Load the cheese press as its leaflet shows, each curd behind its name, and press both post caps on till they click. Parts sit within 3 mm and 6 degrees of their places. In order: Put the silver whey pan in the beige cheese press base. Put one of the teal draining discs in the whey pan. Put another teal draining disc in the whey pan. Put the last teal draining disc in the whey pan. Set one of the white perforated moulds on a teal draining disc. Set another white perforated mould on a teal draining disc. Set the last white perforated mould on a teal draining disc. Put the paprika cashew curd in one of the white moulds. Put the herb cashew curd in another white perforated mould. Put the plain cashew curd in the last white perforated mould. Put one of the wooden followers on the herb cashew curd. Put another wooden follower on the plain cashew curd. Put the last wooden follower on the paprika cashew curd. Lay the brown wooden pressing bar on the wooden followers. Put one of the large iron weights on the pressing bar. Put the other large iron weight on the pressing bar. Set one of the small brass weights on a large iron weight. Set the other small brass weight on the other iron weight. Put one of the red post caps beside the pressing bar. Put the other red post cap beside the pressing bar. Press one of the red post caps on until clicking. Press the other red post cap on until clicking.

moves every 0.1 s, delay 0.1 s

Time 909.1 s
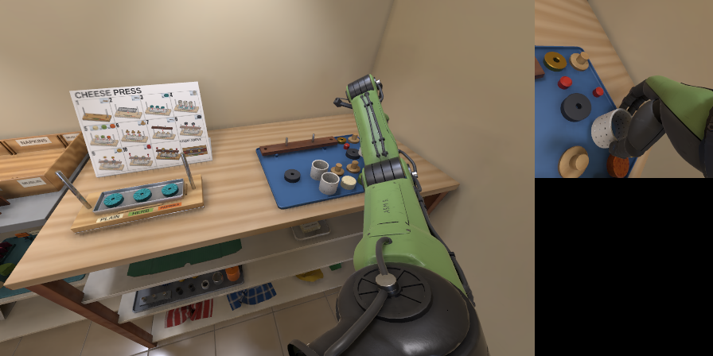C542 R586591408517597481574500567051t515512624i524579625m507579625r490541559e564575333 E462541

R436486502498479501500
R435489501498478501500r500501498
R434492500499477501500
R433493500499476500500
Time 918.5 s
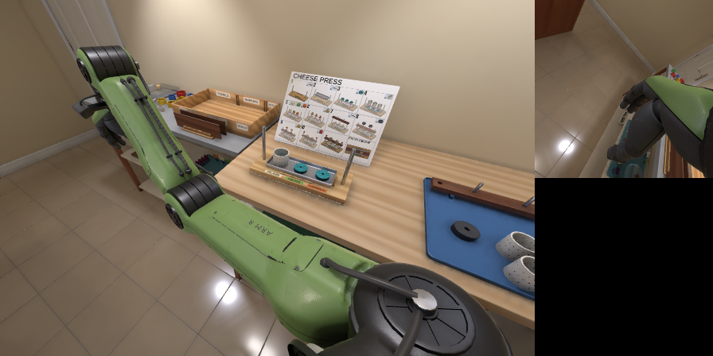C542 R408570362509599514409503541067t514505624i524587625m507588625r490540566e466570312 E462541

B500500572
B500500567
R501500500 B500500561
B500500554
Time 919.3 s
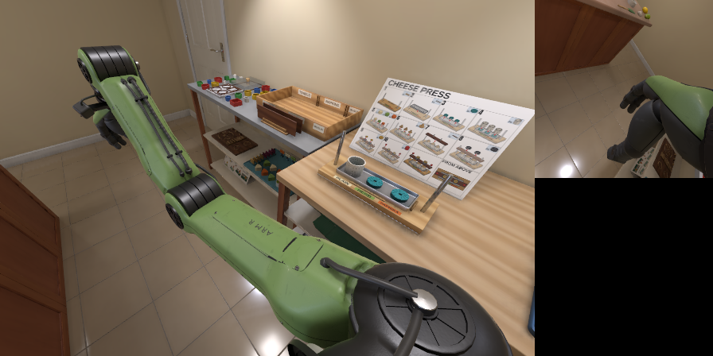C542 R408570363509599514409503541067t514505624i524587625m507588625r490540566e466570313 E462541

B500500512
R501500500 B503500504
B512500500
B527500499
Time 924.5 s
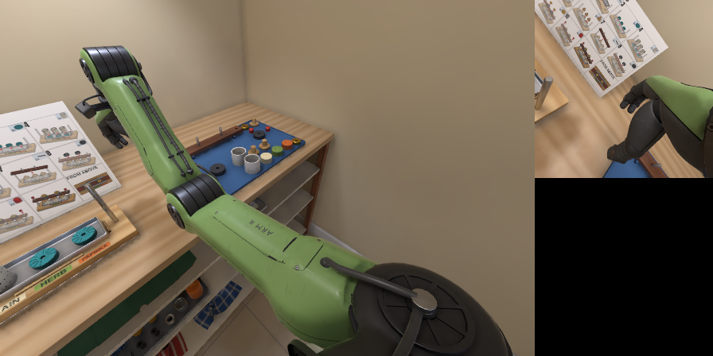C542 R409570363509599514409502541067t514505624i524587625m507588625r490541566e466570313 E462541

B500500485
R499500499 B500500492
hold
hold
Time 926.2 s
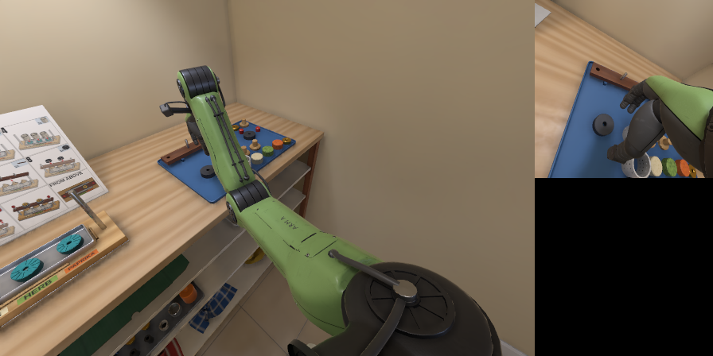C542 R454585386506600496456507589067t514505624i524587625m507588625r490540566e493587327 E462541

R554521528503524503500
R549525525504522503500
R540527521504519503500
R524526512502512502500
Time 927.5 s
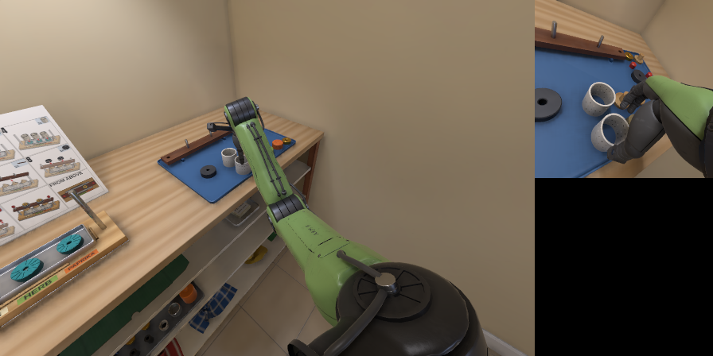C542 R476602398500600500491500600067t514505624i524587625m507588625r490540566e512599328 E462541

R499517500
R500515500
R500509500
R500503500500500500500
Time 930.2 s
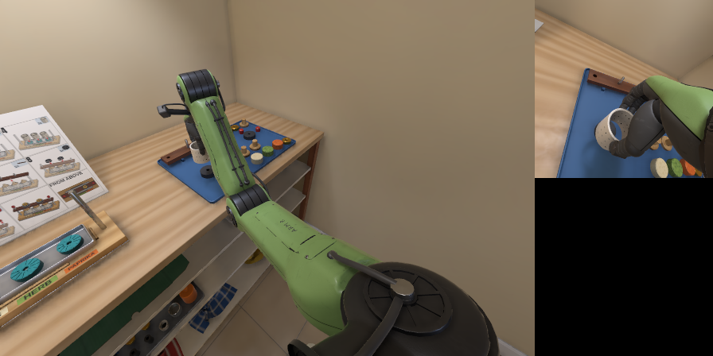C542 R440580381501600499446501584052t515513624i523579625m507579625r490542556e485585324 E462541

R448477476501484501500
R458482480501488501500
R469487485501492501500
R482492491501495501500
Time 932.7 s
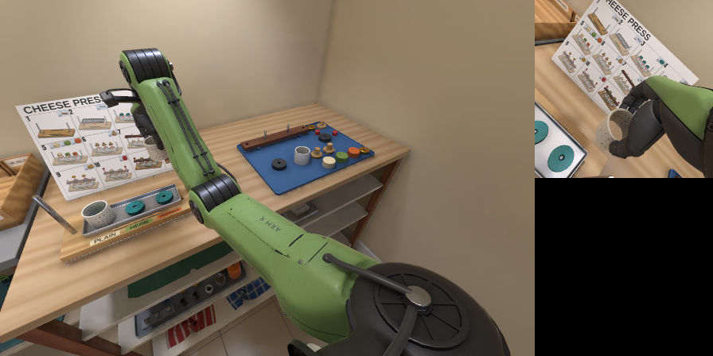C542 R420571371499600501430499571052t515513624i524579625m507580625r490542556e474575318 E462541

R491509486500495500500
R484516476500492500500
R479520468500489500500
R476525461499486499500
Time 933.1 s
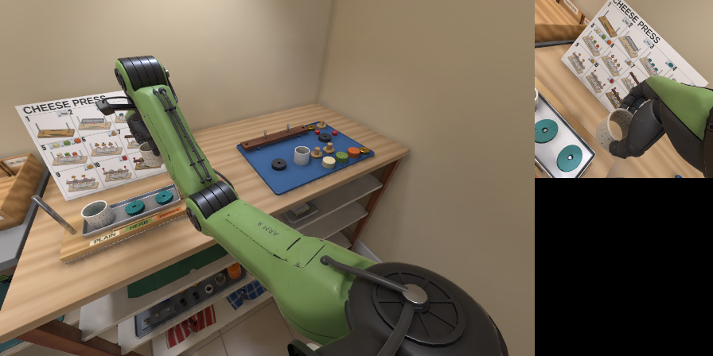C542 R416576364499600500424499565052t515513624i524579625m507580625r490542556e470581313 E462541

R475527458499484499500
R476527460500484500500
R480526466500486500500
R487522478500491500500
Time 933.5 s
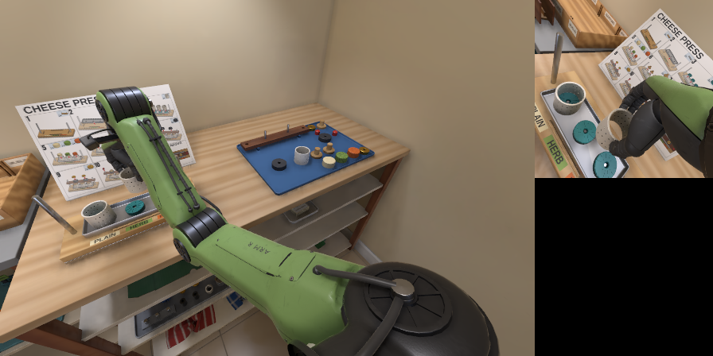C542 R406587348500600500412500547052t515513624i524579625m507580625r490542556e466589301 E462541

R494519489499495500500
R498511496
Rt502515498m499493499r500501500
hold
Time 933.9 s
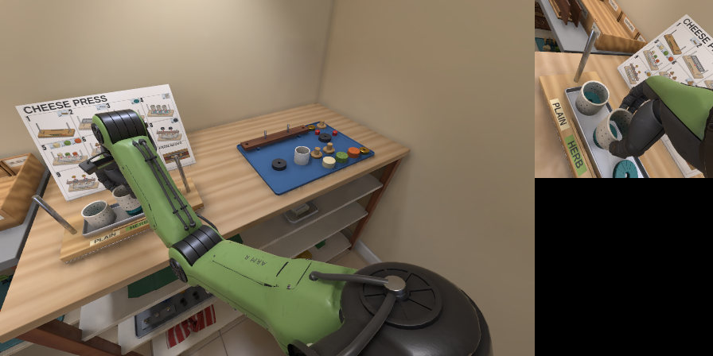C542 R404593344500600500409500541052t515513624i524579625m507580625r490542556e466592298 E462541

hold
R500504500
R500508500
R500510500499501500500
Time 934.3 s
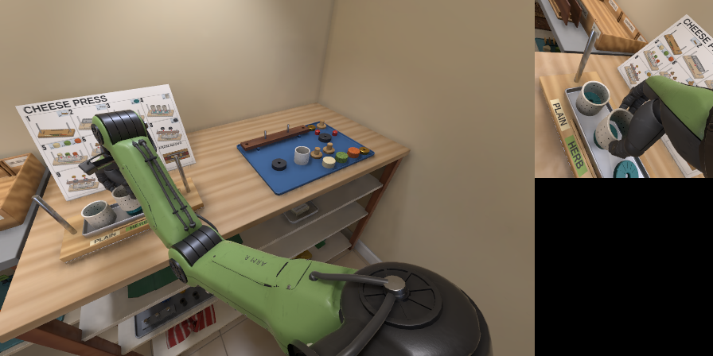C542 R404594344500600500409500541052t516513624i523579625m506579625r490543556e466593298 E462541

R500509500
R500511500500500500500
R500511500
R500508500
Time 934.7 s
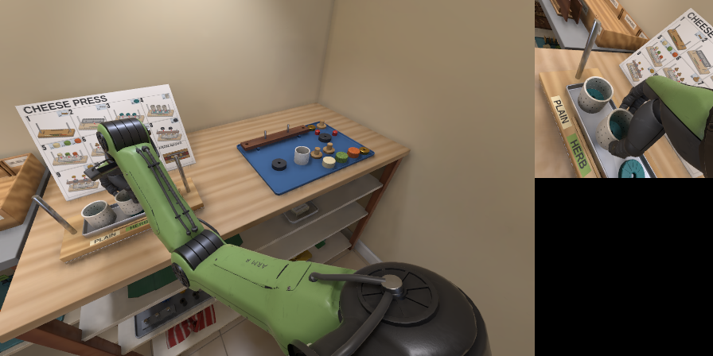C542 R404599344500600499409500541052t516513624i523579625m506579625r490543556e467596297 E462541

Rt500515498
hold
hold
Rt500508500i500496500m500497500
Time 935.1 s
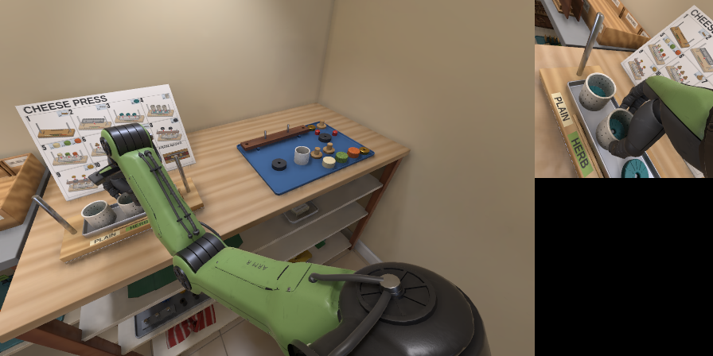C542 R403600344500600499409500541052t515513624i523579625m506579625r490543556e467596297 E462541

Rt501500500i500500501m500499500
Rt500498500i500501500m500501500
Rt500498500i500503500m500503500
Rt500497500i500504500m500504500
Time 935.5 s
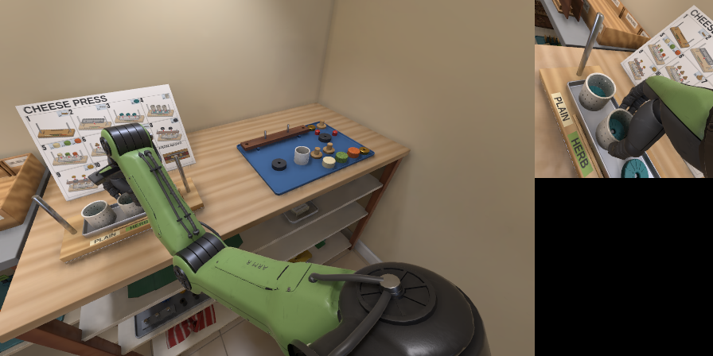C542 R404600344500600499409500541056t515510624i524581626m506581626r490543556e467596297 E462541

Rt500495500i500506500m500507500r500499502
Rr500498506
Rr500497507
Rr500498506
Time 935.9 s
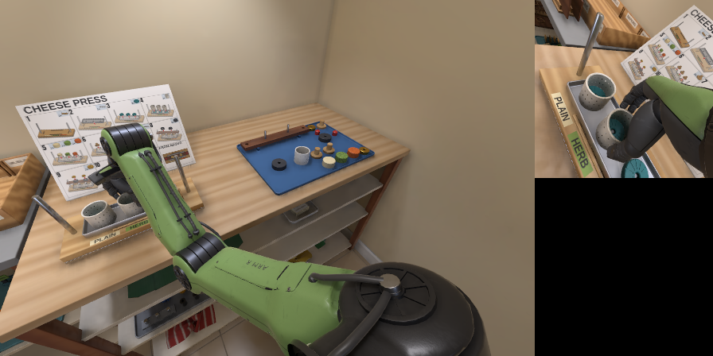C542 R404600344500600499409500541067t515506624i524587626m506588626r490541561e467596297 E462541

Rr500499504
R500495500
R500485500
R506474504501503501500r500500501
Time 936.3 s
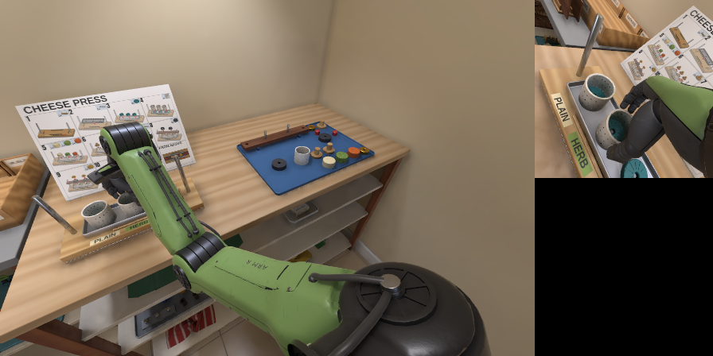C542 R404598344500600499409500542067t515505624i524587626m506588626r490540565e467595298 E462541

R516466510503506503500
R531467519504510504500t500501500
R543475526504512502500
R550484531504514500500
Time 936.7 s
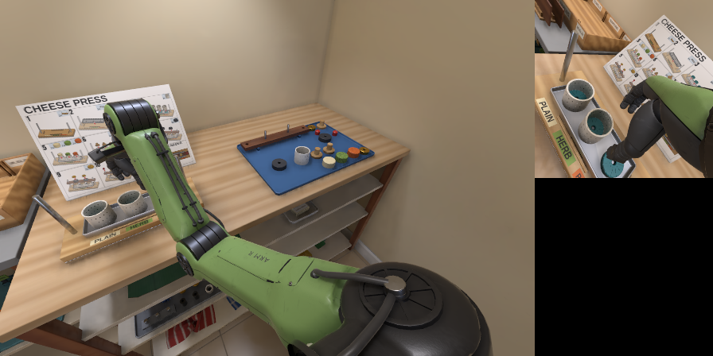C542 R415585351496600504415494553067t515506624i524587626m506588626r490540566e470593304 E462541

R552490534505515500500
R553495534505516500500
R554499534505516500500
R554501535504517499500
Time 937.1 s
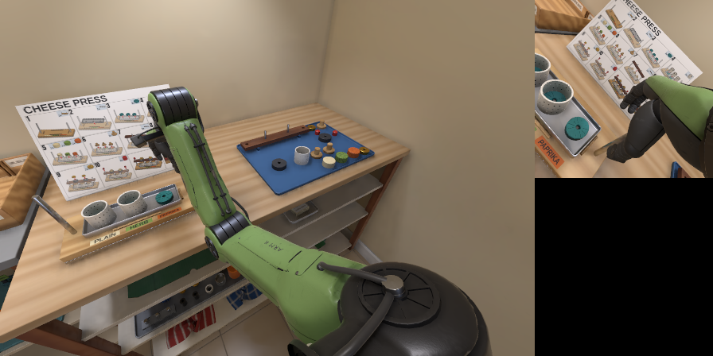C542 R436582365497599512429490570067t515506624i524587626m506588626r490540566e482597314 E462541

R554503535503518499500
R554503534502518498500
R555503533502519498500
R556504532501519497500
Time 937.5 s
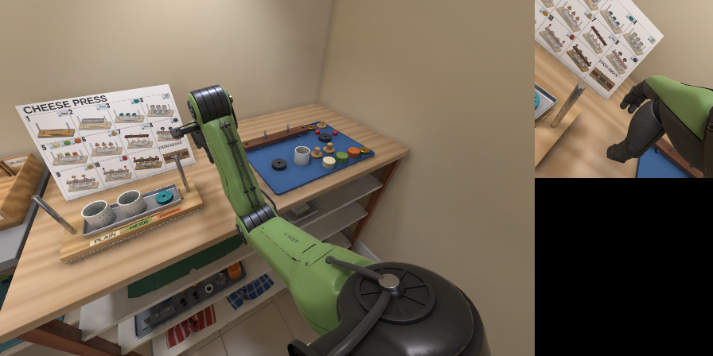C542 R459583379503599515450488586066t515506624i524587626m506588626r490540566e498599323 E462541

R556505532500519497500
R557504531499519497500
R557503529499520497500
R558503528498520498500
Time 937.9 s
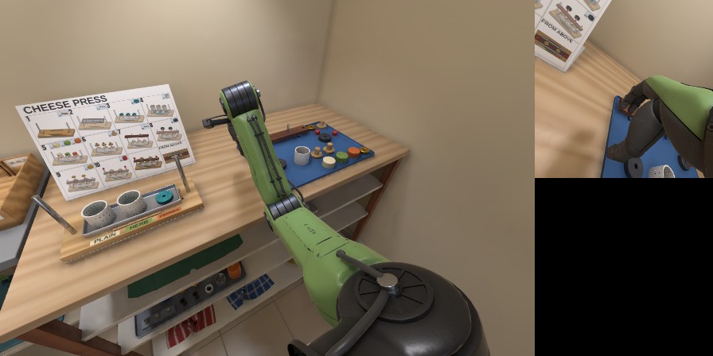C542 R482585392511599512475491596066t515506624i524587626m506588626r490540566e514597330 E462541

R558503527498521498500
R559503526498521499500
R559504525498522500500
R559506524498522500500
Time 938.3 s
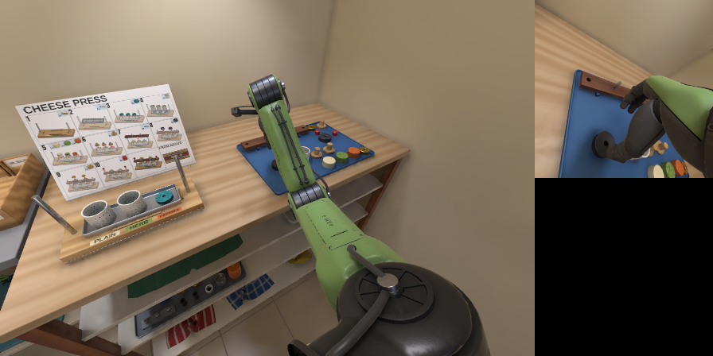C542 R507587403514599505505495600066t515506624i524587626m506588626r490540566e529592334 E462541

R559509524498522501500
R555515521499521501500
R547524518498519502500
R532528512498515502500
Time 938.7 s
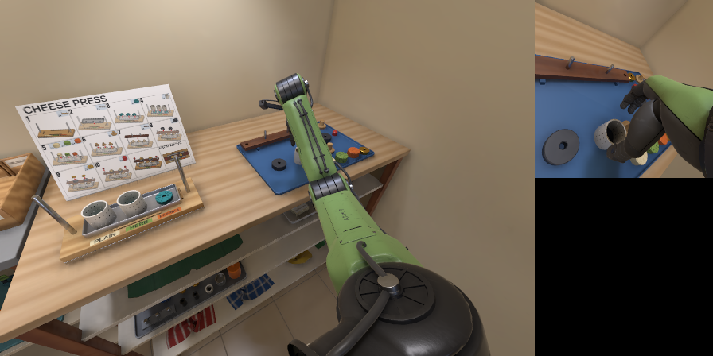C542 R529593412512599497535498594066t515506624i524587626m506588626r490540566e540588335 E462541

R515525505499509501500
R503518501
R500509499500501500500
hold
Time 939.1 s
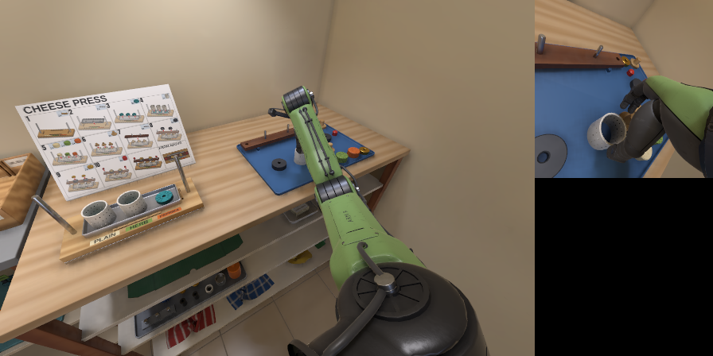C542 R533601414511599495543500590066t515506624i524587626m506588626r490540566e542589334 E462541

hold
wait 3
R499499499
hold
hold
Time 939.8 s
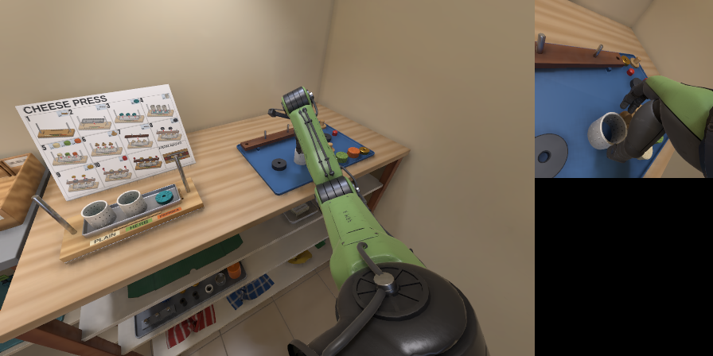C542 R533601413511599495543500590066t515506624i524587626m506588626r490540566e542589334 E462541

hold
R500507501
R500514502
R500517502500501500500
R500515501
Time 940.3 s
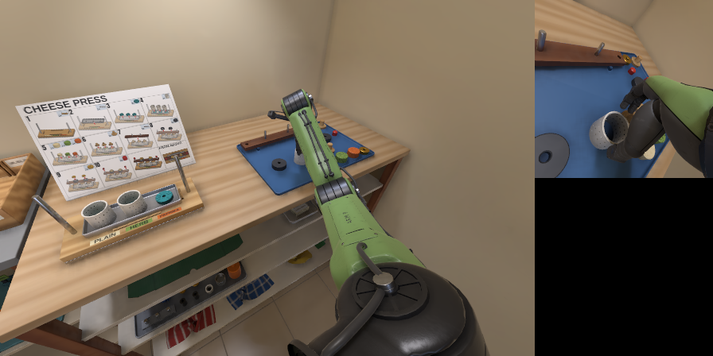C542 R533604414511599495543500590066t515506624i524587626m506588626r490540566e542591333 E462541

R500509500
hold
hold
hold
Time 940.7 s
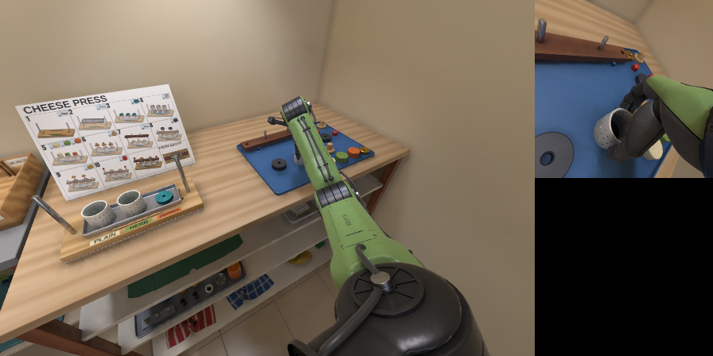C542 R533608414511599495544500590066t515506624i524587626m506588626r490540566e542592333 E462541

Rt500505500i500496500m500495500
hold
Rt500505500i500496500m500495500
Rt500505500i500496500m500495500
Ri500495500m500495500
Rt499499500m500498500
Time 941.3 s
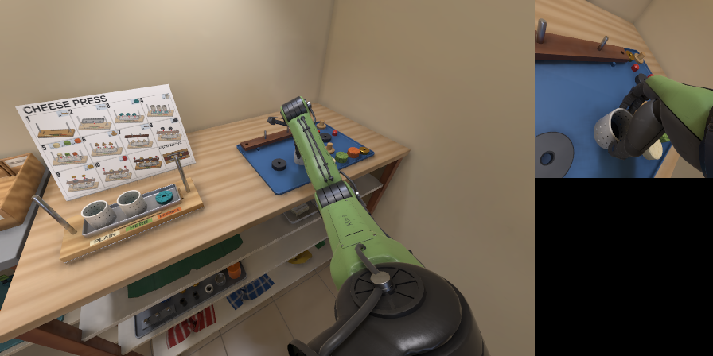C542 R533607414511599495544500590054t515512624i524581626m506581626r490540566e542592333 E462541

Rt499500500i500500499
Rt500507500i500498500m500497499r500500499
Rt501514499i500496500m500495499r500500497
Rt501516498i499493499m500493498
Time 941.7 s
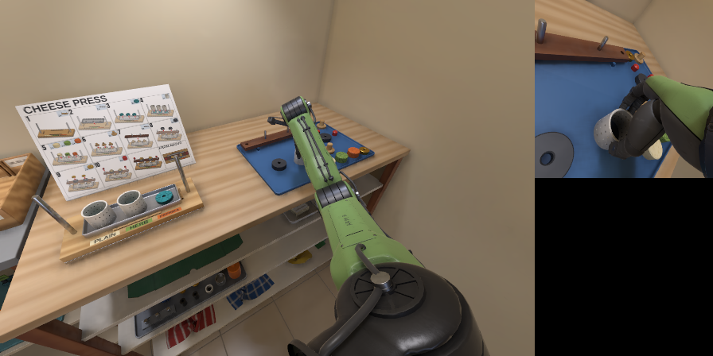C542 R533607414511599495544500590052t515513625i524580626m506581626r490540565e542592333 E462541

R500494499t501514498i499493499r500500497
R500485499500499500500t501515498i499492499m500491498r500500497
R495472499500495500500r500500497
R486461497500491499500r500500497
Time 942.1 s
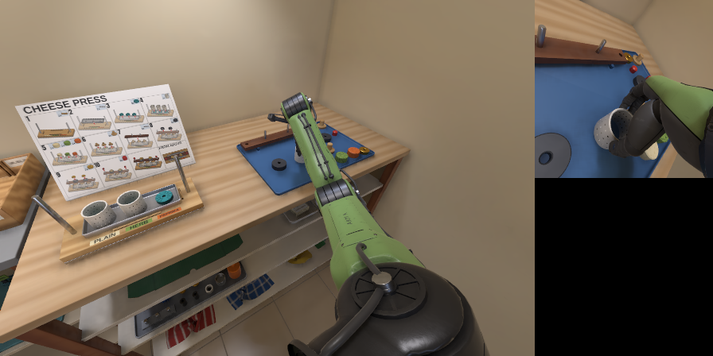C542 R532602414511599495542500591051t515514624i524579625m506580625r490540561e541590334 E462541

R472458493500486500500
R457464488499481500500r500501497
R446472486499479500500
R441478485499478500500
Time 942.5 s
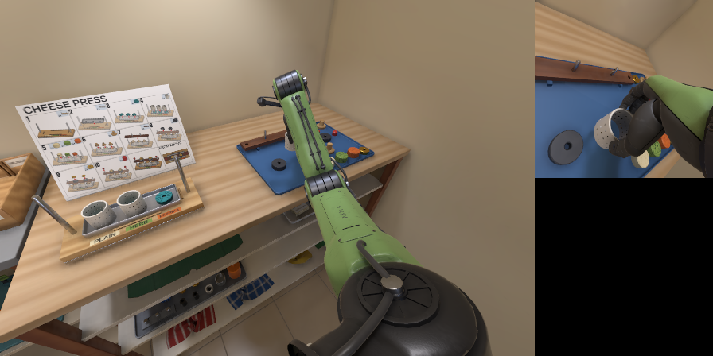C542 R516587410513599497518500598051t515514624i524579625m506580625r490541557e532586337 E462541

R439481484499478501500r500501499
R438482483499478501500
R438483483500478500500
R438484482500478500500r500501499
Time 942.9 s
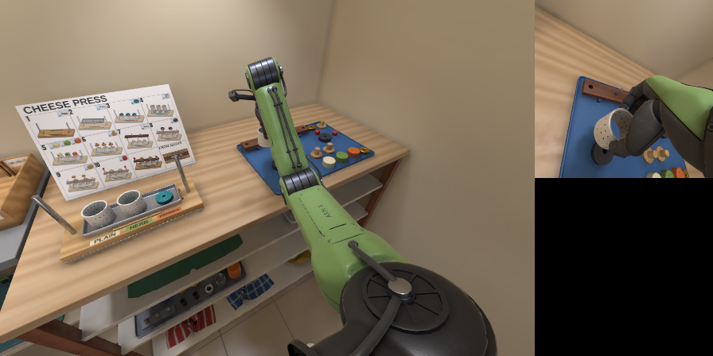C542 R491579403513599501486501599051t515514624i524579625m506580625r490542556e515584336 E462541

R439484481500478500500
R439484479500479500500
R440485477500480501500
R440485476500481501500
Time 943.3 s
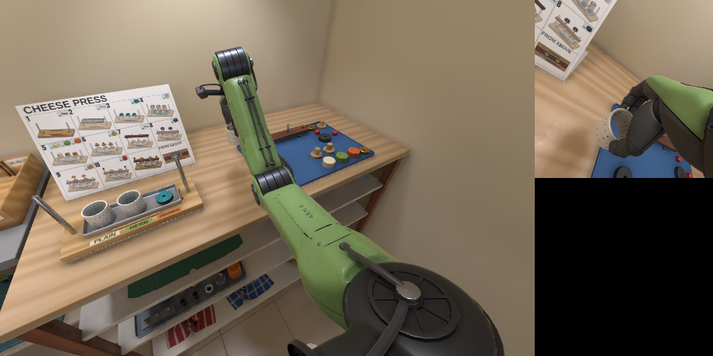C542 R466573394512599504456501590051t515514624i524579625m506580625r490543556e499580333 E462541

R441485475499482502500
R441486473499484502500
R442488471501484502500
R442490470503483503500
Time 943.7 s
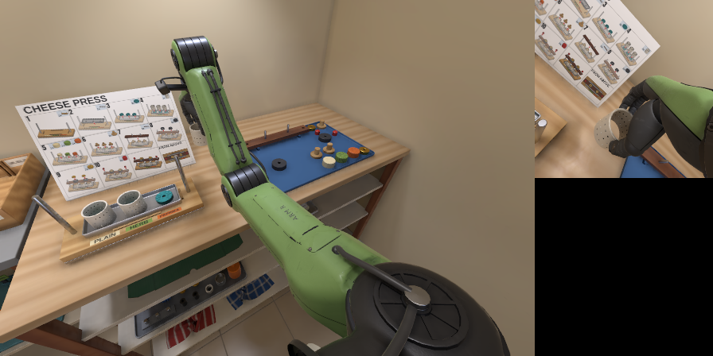C542 R442567384508599507435500576051t515514624i524579625m506580625r490543556e484574327 E462541

R446498466503483502500
R452507459501483501500
R464520454500483499500
R479533452499484498500
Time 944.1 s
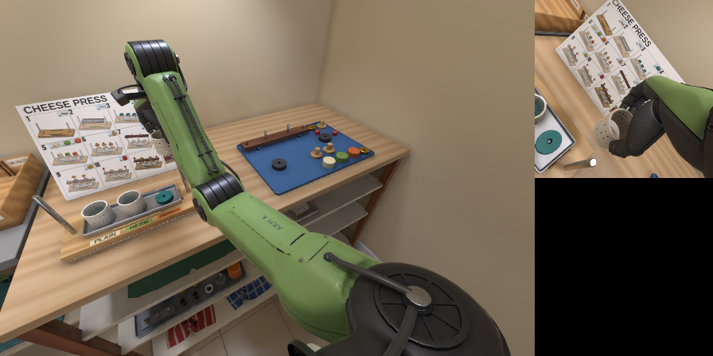C542 R423570368505599511419498558051t515514624i524579625m506580625r490543556e473577317 E462541

R491542458499486498500
R498547469499489498500
R500543482500493499500
R500534493500497500500
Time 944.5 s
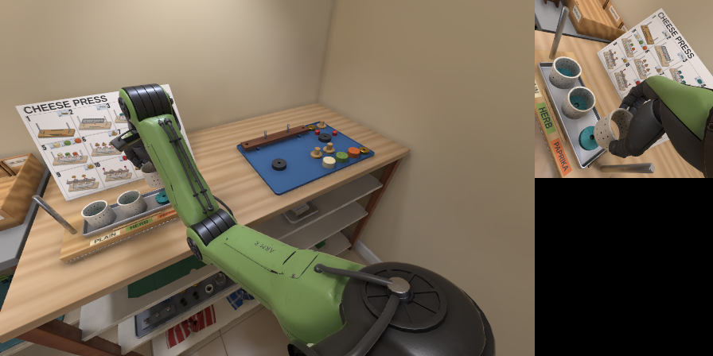C542 R421588355505599511410500544051t515514624i524579625m506580625r490543556e472594306 E462541

R500520498
R500509499
hold
hold
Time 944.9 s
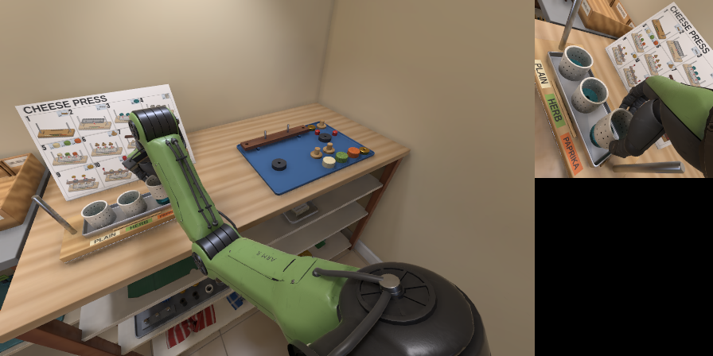C542 R421593354505599511410500543051t515514624i524579625m506580625r490543556e474598304 E462541

hold
R499503501499501500500
R499507501
R500509500499501500500
R500510500
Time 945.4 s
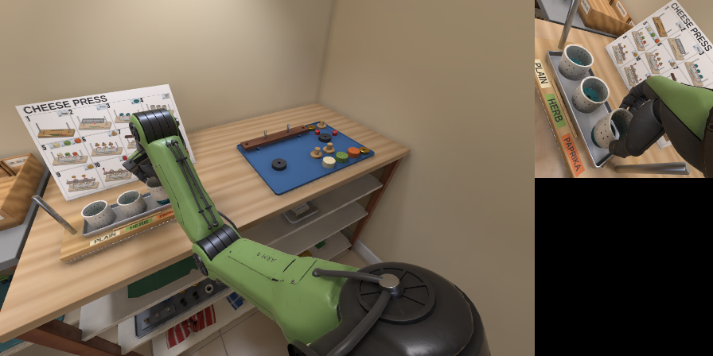C542 R420596354505599510410500544051t515514624i524579625m506580625r490543556e474599304 E462541

R500511500
R500512500
hold
R500503500
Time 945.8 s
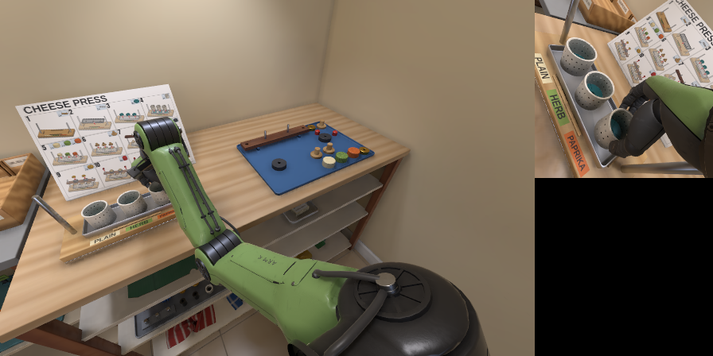C542 R420600354505599510410500544051t515514624i524579625m506580625r490543556e475601302 E462541

hold
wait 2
Rt501511499i499494500m500494500
Rt500504500i500498500m500498500
Rt500499500i500501500m500501500
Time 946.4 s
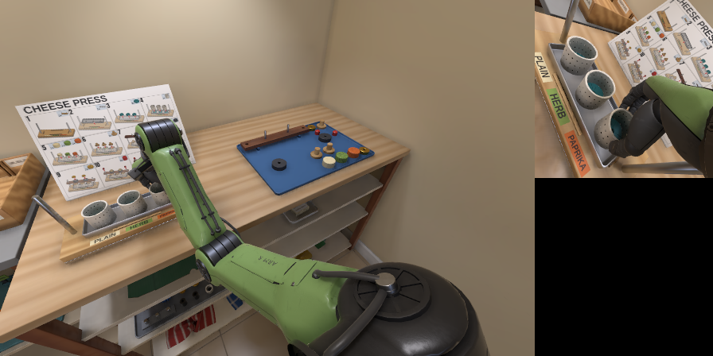C542 R420600354505599510410500544052t516513624i524580626m506580626r490543556e475602302 E462541

Rt500498500i500502500m500502500
Rt500497500i500503500m500503500
Rt500496500i500504500m500504500
Ri500504500r500498504
Rr500497506
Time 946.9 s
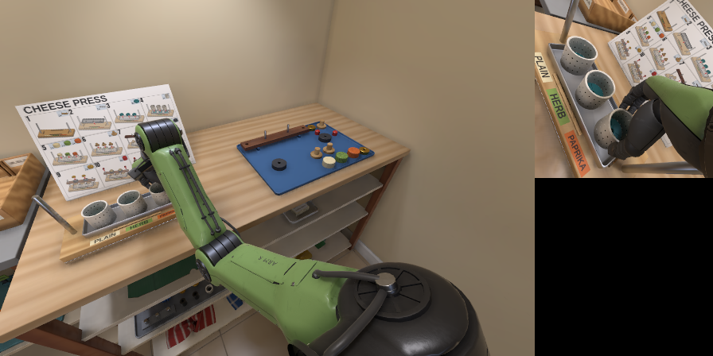C542 R420600354505599510410500544060t515509625i524584626m506584626r490543556e475601302 E462541

R500498500r500498507
R500489500i500501500r500500506
R501478500500501500500m501501500
R506465502501506504500r500500503
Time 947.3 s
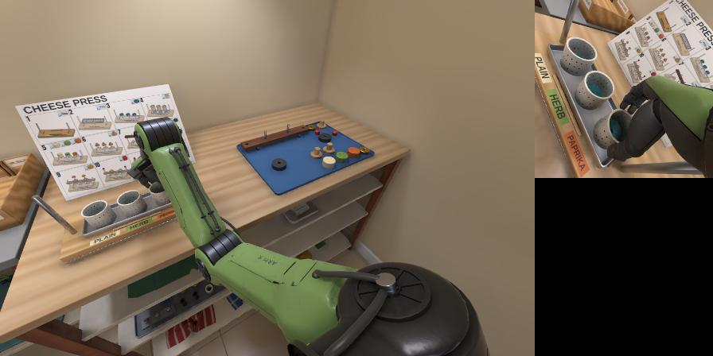C542 R420597354505599510410500545063t515508625i524586626m506585626r490540564e474599304 E462541

R514457506502512508500
R527460513502518510500
R538469521501522511500
R547480529502524509500
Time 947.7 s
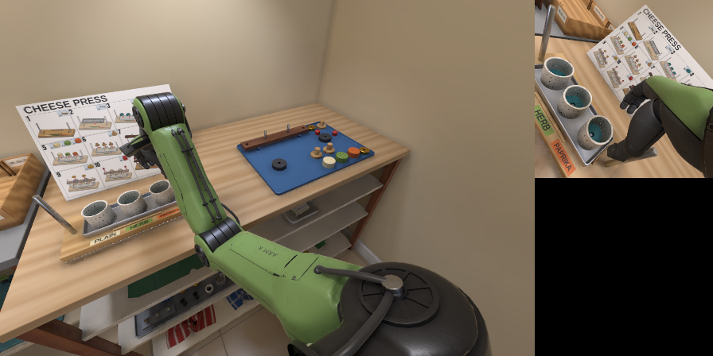C542 R428581358495599512421489561064t515508625i524586626m507586626r490540566e478596311 E462541

R552487535503523506500
R555495536504520502500
R556499536504517498500
R557502534504516495500
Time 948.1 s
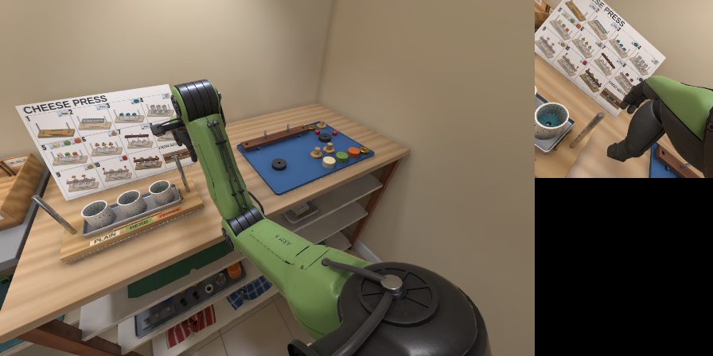C542 R449577372493598518445481581064t515508625i524586626m507586626r490540566e493597321 E462541

R557503533503515494500
R558505532502515493500
R558505531501515493500
R559506530499516493500
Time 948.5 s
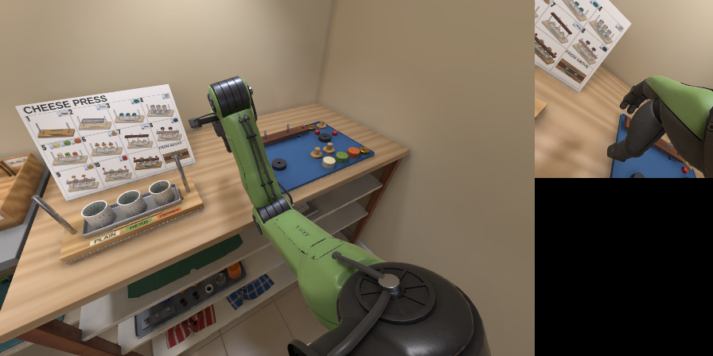C542 R473578386505597522462482591064t515508625i524586626m507586626r490540566e510597329 E462541

R560505528498516494500
R561505527497517494500
R561505526496518495500
R562505525494519497500
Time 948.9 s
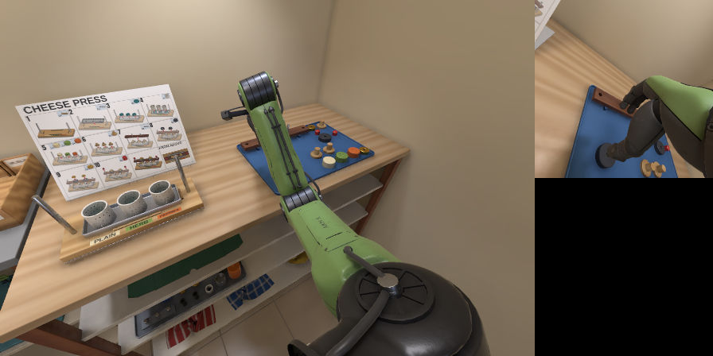C542 R498580398519597515484488598064t515508625i524586626m507586626r490540566e526592334 E462541

R563504523494520498500
R564504521494521499500
R565504520494521500500
R565505519495521501500
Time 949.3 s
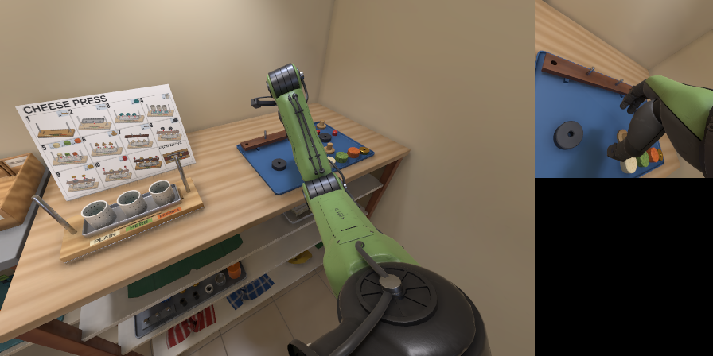C542 R525582407523597500513497599064t515508625i524586626m507586626r490540566e538584337 E462541

R565505518497520502500
R564505518499518501500
R564506517500516501500
R563508517502514501500
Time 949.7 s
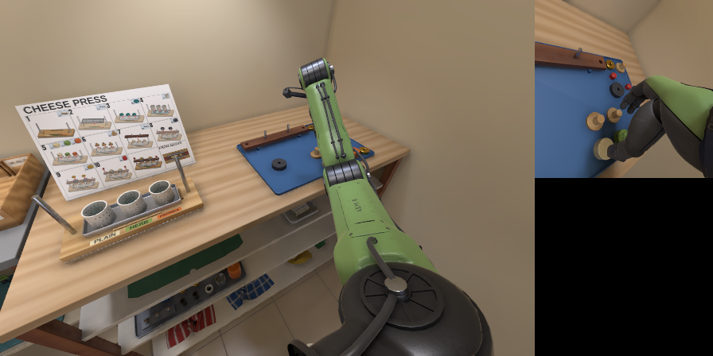C542 R552584414519598489540502592064t515508625i524586626m507586626r490540566e549576338 E462541

R563510516504513502500
R562515516505512502500
R558522514505511502500
R543533511504509502500
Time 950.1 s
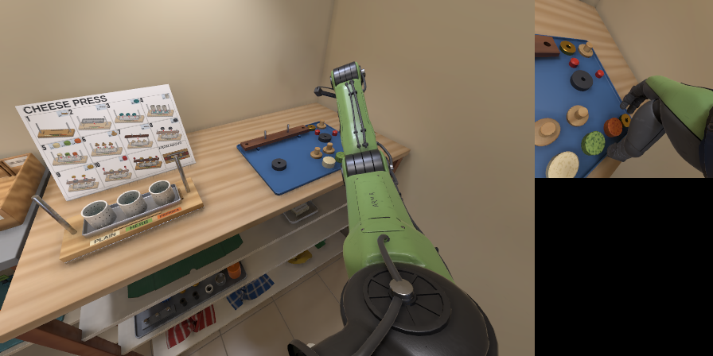C542 R578590421513599490557501582064t515508625i524586626m507586626r490540566e557569337 E462541

R527541508502508502500
R512538505501506502500
R503528502
R499515501500501499500
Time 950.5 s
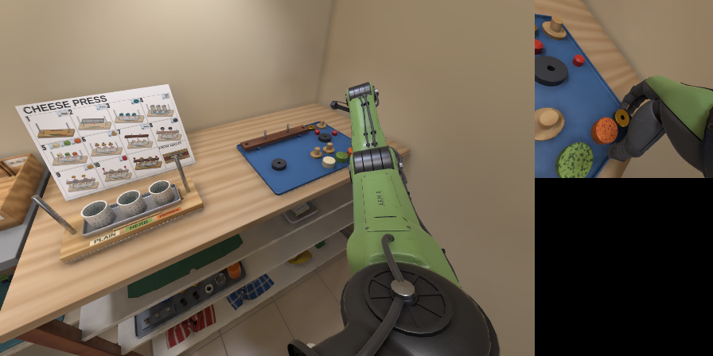C542 R588605423508599491565501576064t515508625i524586626m507586626r490540566e558570337 E462541

hold
hold
hold
R499500500500500500500t500504500i500496500m500496500
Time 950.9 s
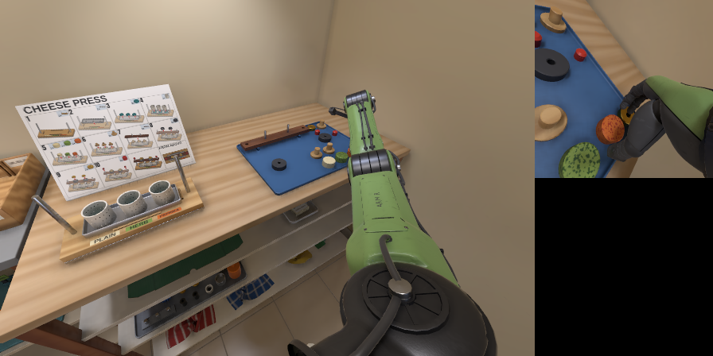C542 R588607424509599491566501575064t515508625i524586626m507586626r490540566e558571336 E462541

Rt500505500m500495500
Rt500501500i499500500m500499500
Rt500505500i500498500m500497499r500500499
Rt500501500m500499500r499500500
R499505500501502500500t500504500i500497500m500497500r500500499
